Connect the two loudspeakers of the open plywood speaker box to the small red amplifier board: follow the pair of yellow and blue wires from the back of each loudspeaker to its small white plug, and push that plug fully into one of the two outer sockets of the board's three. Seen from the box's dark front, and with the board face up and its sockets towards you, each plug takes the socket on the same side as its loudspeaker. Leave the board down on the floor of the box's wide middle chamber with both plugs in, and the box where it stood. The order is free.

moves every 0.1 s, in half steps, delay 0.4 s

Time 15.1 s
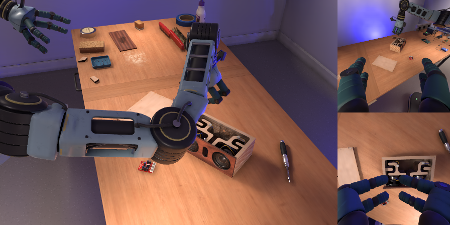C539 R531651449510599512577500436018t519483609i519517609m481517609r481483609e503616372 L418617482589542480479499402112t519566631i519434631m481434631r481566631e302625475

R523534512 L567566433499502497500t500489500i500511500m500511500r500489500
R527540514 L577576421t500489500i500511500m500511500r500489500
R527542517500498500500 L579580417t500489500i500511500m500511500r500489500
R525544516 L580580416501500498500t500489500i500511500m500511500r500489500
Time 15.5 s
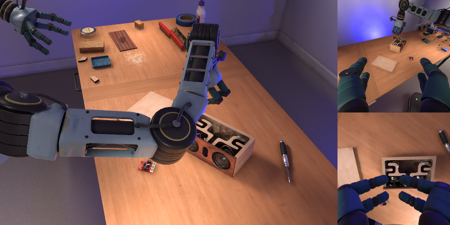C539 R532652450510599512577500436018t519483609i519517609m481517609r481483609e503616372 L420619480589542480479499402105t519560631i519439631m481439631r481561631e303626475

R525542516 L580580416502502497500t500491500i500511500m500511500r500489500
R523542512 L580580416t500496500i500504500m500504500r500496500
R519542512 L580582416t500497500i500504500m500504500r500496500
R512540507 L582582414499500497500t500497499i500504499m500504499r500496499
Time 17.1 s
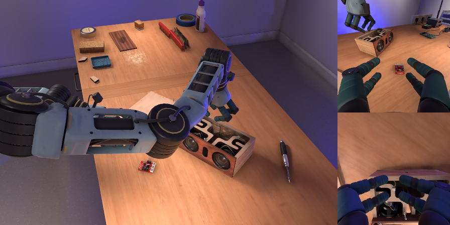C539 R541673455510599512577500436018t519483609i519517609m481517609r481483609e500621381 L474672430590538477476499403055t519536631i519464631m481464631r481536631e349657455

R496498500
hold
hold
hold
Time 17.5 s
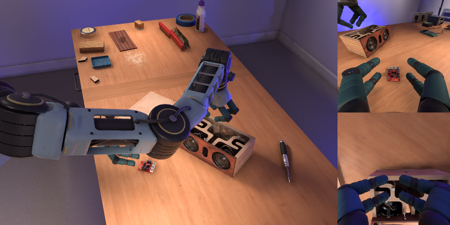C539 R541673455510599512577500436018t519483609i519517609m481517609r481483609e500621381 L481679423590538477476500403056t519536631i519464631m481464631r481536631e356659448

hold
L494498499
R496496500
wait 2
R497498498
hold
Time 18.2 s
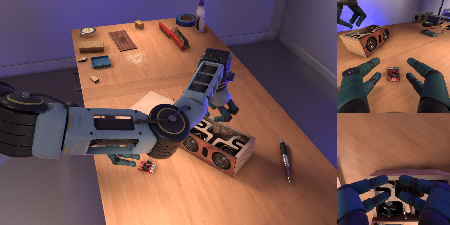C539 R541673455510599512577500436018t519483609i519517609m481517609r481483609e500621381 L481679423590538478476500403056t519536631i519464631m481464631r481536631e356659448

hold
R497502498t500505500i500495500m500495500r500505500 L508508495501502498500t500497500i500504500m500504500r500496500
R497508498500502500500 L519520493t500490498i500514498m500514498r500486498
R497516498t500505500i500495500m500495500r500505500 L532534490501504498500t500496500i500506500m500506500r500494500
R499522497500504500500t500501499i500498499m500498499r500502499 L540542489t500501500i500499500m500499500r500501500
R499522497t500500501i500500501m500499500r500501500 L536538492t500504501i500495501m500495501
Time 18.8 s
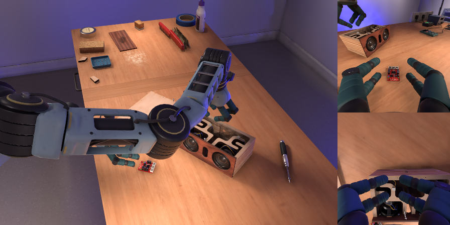C539 R541673455510599512577500436018t519483609i519517609m481517609r481483609e500621381 L481679423590538478476500403056t519536631i519464631m481464631r481536631e356659448

R498518499t500500501i500499500 L526528495r500504501
R497512498 L514516497
R496508500i500499500 L504506498
Li500499500m500499500
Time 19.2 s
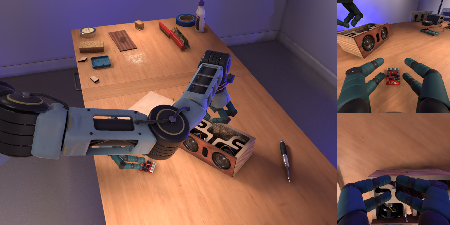C539 R541675455510599512577500436007t519488609i519512609m481512609r481488609e500622381 L486684421590537476474500403043t519531631i519471630m481471630r481529630e361657447

hold
hold
R497498498
hold
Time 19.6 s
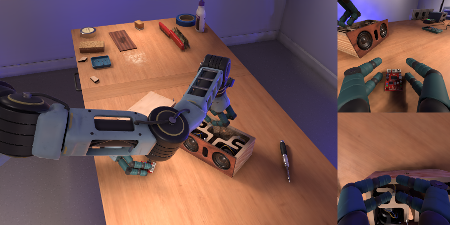C539 R541678455510599512576500435007t519488610i519511609m481512609r481488609e499623381 L490688421590537476474500403049t519533631i519468631m481468631r481533631e365655446

hold
Rt500506499i500495500m500495500r500505500 Lt500488500i500512500m500512500r500488500
L497498498
Rt500505500i500495500m500495500r500505500 Lt500489500i500512500m500512500r500489500
Rt500502500i500498500 Lt500496499i500506499m500506499r500494499
Rt500502498i500497498m500497498r500502498 Lt500496498i500508498m500509497r500490497
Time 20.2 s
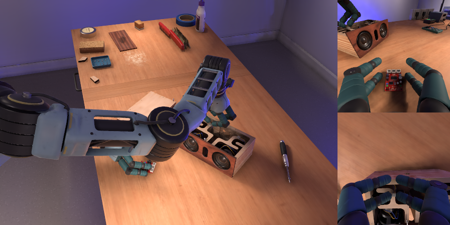C539 R541679455510599512576500435006t519489610i519511609m481511609r481488609e499623381 L490688421590537476474500403049t519533631i519467631m481467631r481533631e365655446

Rt500502498r500502498 Lt500494497i500510496m500513495r500486495
Ri500497498r500503498 Lt500495498i500508497m500513496
hold
hold
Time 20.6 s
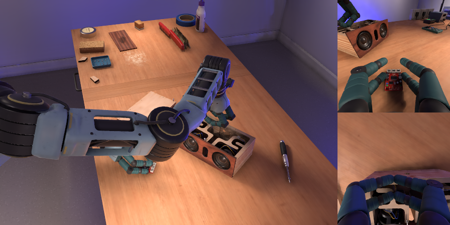C539 R541679455510599512576500435000t519494610i519507610m481507609r481493609e499623381 L490688420590537476474500403024t519520631i519480631m481476631r481524632e365655446

hold
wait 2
Rt500501499
hold
R497496498i500498498 L498492499
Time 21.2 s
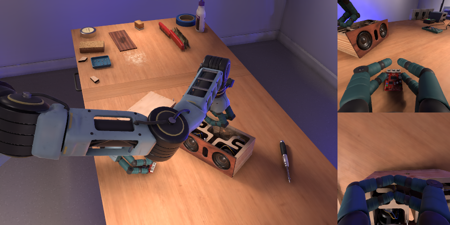C539 R541679455510599512576500435000t519494609i519507609m481507609r481493609e499623381 L490688420590537476474500403010t519515628i519489627m481477631r481522631e365655446

R497490498 L498484499
R497478498 L498470499
R498460499 L496456500
R498450499 L496450500
R497446501t500501499 L496452500
R496458500i500499499 L497466498
R497472498
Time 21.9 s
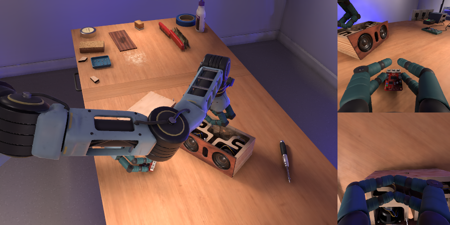C539 R541677455510599512576500435000t519494609i519507609m481507609r481493609e499622381 L490685420590537476474500403010t519515628i519489627m481477631r481522631e365655446

hold
hold
hold
hold
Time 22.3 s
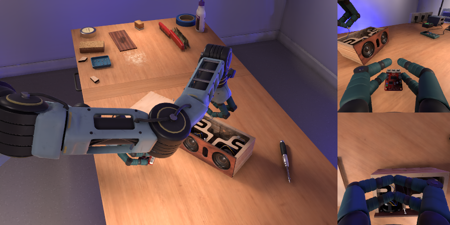C539 R541669455510599512576500435000t519494608i519507609m481507609r481493609e500620380 L489678421590537476474500403010t519515628i519489627m481477631r481522631e364655447

Lt500501501i500499501m500511497r500489497
R497498501e494512510 Lt500502501i500498501m500510497r500490497
Re489524514 Li500497501m500509497r500491497
Re485532517
R496488500 L500492500498502499500t500503500i500496501m500506498r500493498
R497468498 L501484503495504497500t500502500m500507498
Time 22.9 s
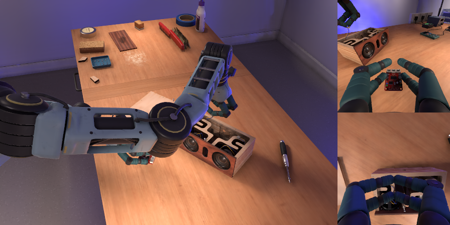C539 R541668455510599512576500435000t519494608i519507609m481507609r481493609e500619380 L490678421590537476474500403011t519515629i519488628m481477631r481522631e364655447

R493444496501498498500 L505472508490508494500
R493424493506494499500 L507458511486510492500i500499500
R485424486513488498500 L510448518482512491500
R479440480522478499500 L512444519480514490500e525438555
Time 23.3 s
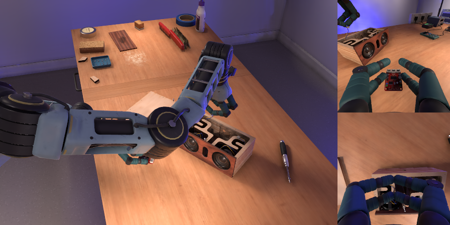C539 R541668455509599512576500435000t519494608i519507609m481507609r481493609e499623382 L490677421590537475474500404017t519518629i519485629m481476631r481523631e365655447

R472458473527470498500 L512442522480514490500
R469472471532466498500 L513442520481514488500
R467476470533464497500 L513438520481514488500
R465476469534464498500 L513438517480514487500
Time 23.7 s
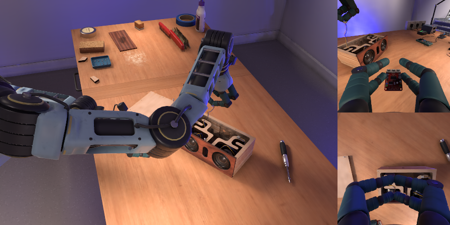C539 R540657454510598516579502438000t519494608i519507609m481507609r481493609e500621380 L491671422589531467468493406019t519518629i519484629m481476631r481523631e366650454

R465476469534464498500 L512438519480514487500
R467476470533464499500i500498499e494484411 L512440519480514487500
R467478470533462499500e491480417 L511446516481514488500
R467478470533462499500e488470420 L509456512485512491500
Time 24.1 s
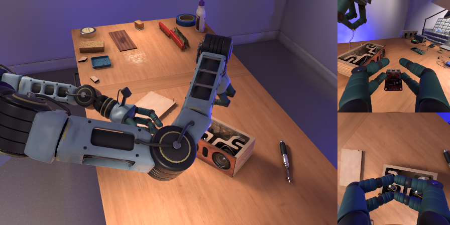C539 R536652450507593535589510455000t519494608i519507609m481507609r481493609e502621365 L494661426588522458460486410019t519518629i519484629m481476631r481523631e369644458

R467478470534462498500e487452419 L504470509488508493500
R466476472534464498500e484466431 L500482504
R465476473534464498500
R465478473533464499500
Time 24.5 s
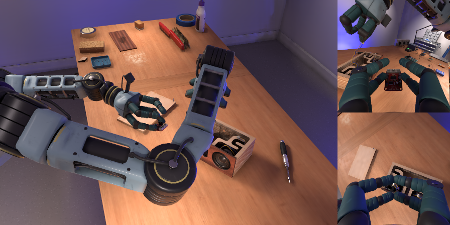C539 R531648446499585552596515476000t519494608i519507609m481507609r481493609e502618350 L497652429585511449451479415019t519518629i519484629m481476631r481523631e372645453

R470482469532464506500
R472488469530464512500 L498498499
R471490470530464516500
R470494472528464520500e483556513
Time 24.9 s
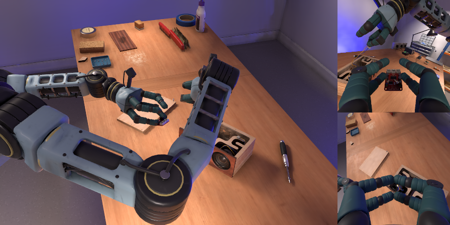C539 R525644442488574566599516500000t519494608i519507609m481507609r481493609e499613338 L497649430584507446449477417019t519518629i519484629m481476631r481523631e374644452

R467494473527464521500
R469494474527464521500
R468496476527464521500
R468496476527462521500t500500499
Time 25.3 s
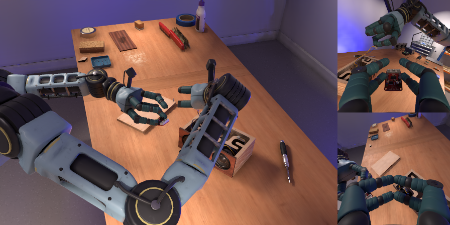C539 R521642437470561574595520522000t519494608i519507609m481507609r481493609e495625335 L497649430584507446449477417019t519518629i519484629m481476631r481523631e374644452

R469496474527462521500
R469494474527464521500
R466496474527464521500t500501500
R466496474527464521500
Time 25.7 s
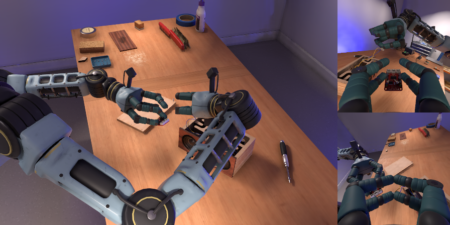C539 R516641433449545574586526544000t519494608i519507609m481507609r481493609e492632337 L497649430584507446449477417019t519518629i519484629m481476631r481523631e374644452

R465496476527464521500e503514533
R467496477525464520500t500502499i500498498m500496497
R463502487520470517500i500497498r500504497
R457512497514478511500t500503499
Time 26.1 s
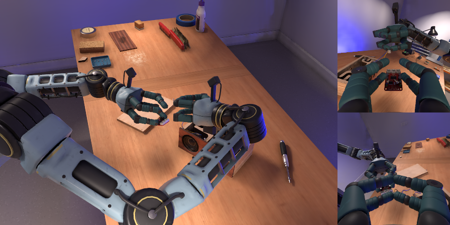C539 R511640429430526567572527564000t519493608i519507608m481507609r481493609e492636341 L497649430584507446449477417019t519518629i519484629m481476631r481523631e374644452

R451520507507488507500i500496498
R452524513
R461520509502498501500
R475516506
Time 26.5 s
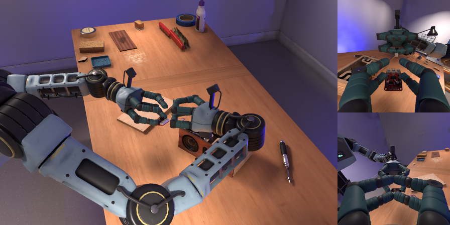C539 R505640425417510555555524580000t519494608i519507608m481507609r481493609e492639346 L497649430584507446449477417019t519518629i519484629m481476631r481523631e374644452

R487510502 Lt500498500i500502500m500509498r500491498
hold
hold
Lt500499500i500502500m500510498r500490498
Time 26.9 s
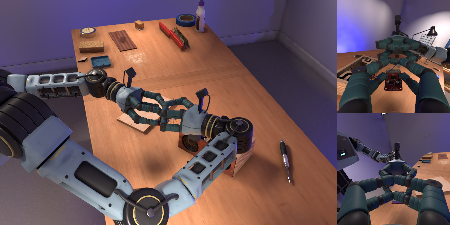C539 R498643427415506552552523582000t519494609i519506609m481507609r481493609e489643347 L497649430584507446449477417019t519518629i519484629m481476631r481523631e374644452

Lt500499500
Lt500499500m500511498
Lt500499500i500501500r500489497
Lt500499500i500501500
Lt500499500i500501500m500511497
Lt500499500i500501500
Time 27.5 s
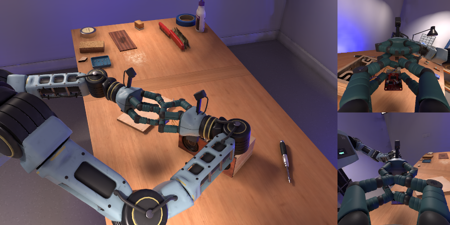C539 R498645427415506552552523582000t519494609i519506609m481507609r481493609e488643346 L497649430584507446449477417014t519516629i519486629m481477631r481522631e374644452

Lt500499500m500512497r500488497
Lt500499500i500501500
hold
Lt500499500i500501500
hold
hold
Li500501500m500513497r500487497
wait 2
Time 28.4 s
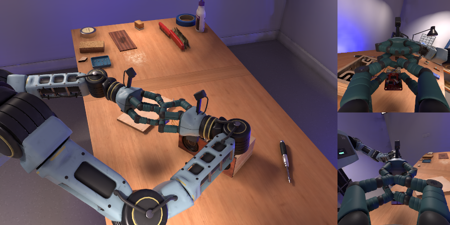C539 R498645427415506552552523582000t519494609i519506609m481507609r481493609e488643346 L497649430584507446449477417008t519513629i519489629m481477632r481522632e374644452

Lt500499500
hold
hold
Li500501500m500514496
Lr500486496
hold
hold
Lt500499500
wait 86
R498500499499500497500
R499500497498500496500
R499502497496500495500
R499502497494500494500
R499502497
R499500497498500496500
hold
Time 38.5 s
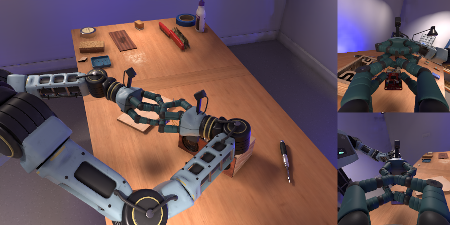C539 R498645427415507552552523582000t519494609i519506609m481507609r481493609e489643346 L497649430584507446449477417005t519511629i519490629m481477632r481522632e374644452

hold
R496498500
hold
hold
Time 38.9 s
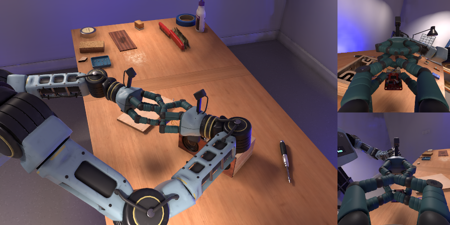C539 R498645427415511551552524582000t519494609i519506609m481507609r481493609e489642346 L497649430584507446449477417005t519511629i519490629m481477632r481522632e374644452

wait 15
R497500498
R498500496
R498502496
R499502497
R499502497
hold
hold
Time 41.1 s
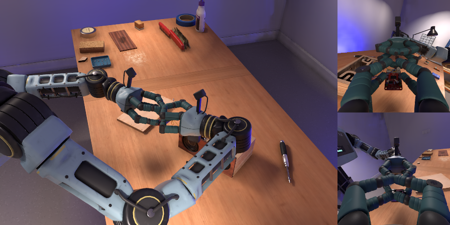C539 R498646427415511551552524582000t519494609i519506609m481507609r481493609e489642346 L497649430584507446449477417005t519511629i519490629m481477632r481522632e374644452

hold
R497498498
hold
hold
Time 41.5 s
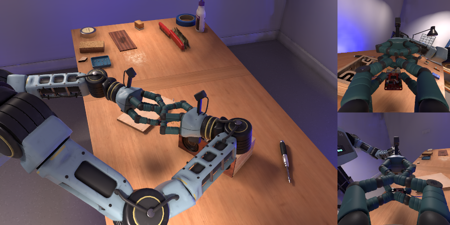C539 R499646426415511551552524582000t519494609i519506609m481507609r481493609e489642346 L497649430584507446449477417005t519511629i519490629m481477632r481522632e374644452

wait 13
R497500498
hold
R498502496
hold
hold
hold
hold
